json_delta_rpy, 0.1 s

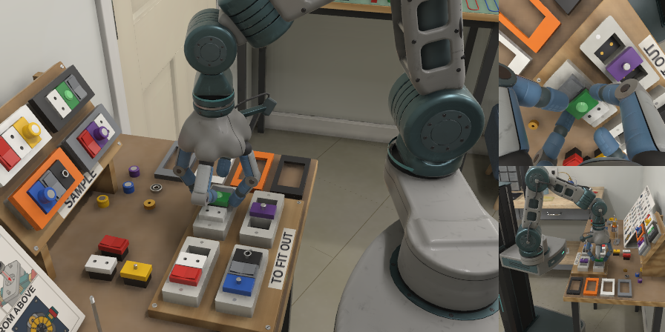R 424 29 916, 0 0 -100, -30 95 0, 48, tips 0 -33 129, 28 0 159, 0 34 127, -27 0 159. Base. Camera 37 584 1453, 41 -70 -58, -86 -51 0

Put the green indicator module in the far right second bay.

{"arm": {"position": {"x": 0.2, "y": 0.1, "z": -0.5}}}
